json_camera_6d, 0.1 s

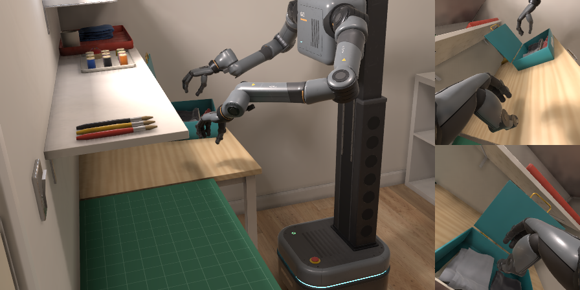R -115 -247 2241, -34 89 31, -93 -28 -24, 36, tips 17 20 124, 26 73 125, 6 72 125, -15 73 121. L -20 -31 1831, -12 83 54, 70 46 -55, 40, tips 17 -18 124, 26 -75 125, 6 -75 124, -15 -76 121. Base. Camera 1581, -6 -92 -38
{"right": {"position": [-0.115, -0.247, 2.241], "rotation": [0.130, 0.371, -0.919, -0.930, -0.276, -0.243], "gripper": 0.036, "thumb": [0.017, 0.020, 0.124], "index": [0.026, 0.073, 0.125], "middle": [0.006, 0.072, 0.125], "ring": [-0.015, 0.073, 0.121]}, "left": {"position": [-0.020, -0.031, 1.831], "rotation": [0.703, -0.311, 0.639, 0.700, 0.458, -0.547], "gripper": 0.040, "thumb": [0.017, -0.018, 0.124], "index": [0.026, -0.075, 0.125], "middle": [0.006, -0.075, 0.124], "ring": [-0.015, -0.076, 0.121]}, "base": [0.000, 0.000, 0.000]}

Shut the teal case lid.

{"right": {"position": [-0.121, -0.252, 2.239], "rotation": [0.122, 0.376, -0.919, -0.927, -0.288, -0.241], "gripper": 0.036, "thumb": [0.017, 0.020, 0.124], "index": [0.025, 0.072, 0.125], "middle": [0.006, 0.073, 0.125], "ring": [-0.015, 0.073, 0.121]}, "left": {"position": [-0.020, -0.031, 1.831], "rotation": [0.703, -0.311, 0.639, 0.700, 0.458, -0.547], "gripper": 0.040, "thumb": [0.017, -0.018, 0.124], "index": [0.026, -0.075, 0.125], "middle": [0.006, -0.075, 0.125], "ring": [-0.015, -0.076, 0.121]}, "base": [0.000, 0.000, 0.000]}
